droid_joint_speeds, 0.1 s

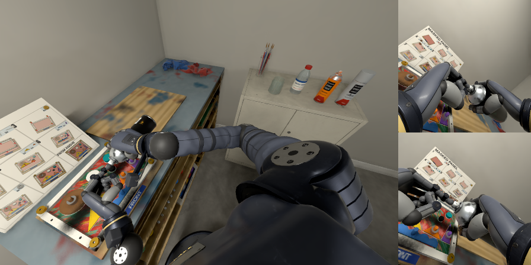R joints 41 35 -58 132 10 -70 48, 486 -24 1074, 41 20 -89, 77 43 46, 32, tips 11 23 122, 19 75 124, 4 65 124, -12 70 121, -28 102 103. L joints -6 18 -48 124 95 48 -18, 442 27 1097, 76 -64 9, -61 -75 -25, 0, tips 21 -44 81, 17 -49 125, 6 -43 75, -10 -40 66, -22 -39 60. Torso joints 790. Base. Head -40 49. Camera 110 -50 1498, 50 -42 -75, -64 -77 0

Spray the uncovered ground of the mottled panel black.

[-0.01, 0.23, 0.12, -0.03, 0.18, 0.22, -0.05, 0.83, 0.000, 0.000, 0.000, 0.000, 0.000, 0.000, 0.000, 0.000, 0.000, 0.000, 0.000, 0.000, 0.000, 0.000, 0.000, 0.13, -0.22, -0.05, -0.18, 0.01, -0.01, -0.09, 1.00, 0.000, 0.000, 0.000, 0.000, 0.000, 0.000, 0.000, 0.000, 0.000, 0.000, 0.000, 0.000, 0.000, 0.000, 0.000, 0.000, 0.000, 0.000, 0.00, 0.00, 0.00]
